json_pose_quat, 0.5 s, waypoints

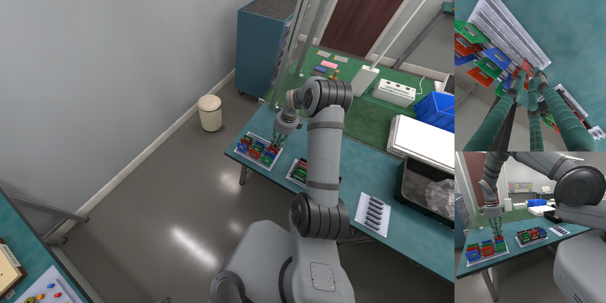R 572 277 848, 0 0 -100, 100 -1 0, 22. Base. Camera -2 207 1584, 45 30 -84, 56 -83 0
{"arm": {"position": [0.572, 0.277, 0.848], "rotation": [0.002, -0.709, -0.705, -0.001], "gripper": 0.022}, "base": [0.000, 0.000, 0.000]}

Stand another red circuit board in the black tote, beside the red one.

{"arm": {"position": [0.572, 0.276, 0.837], "rotation": [0.003, -0.709, -0.705, -0.004], "gripper": 0.000}, "base": [0.000, -0.001, 0.000]}
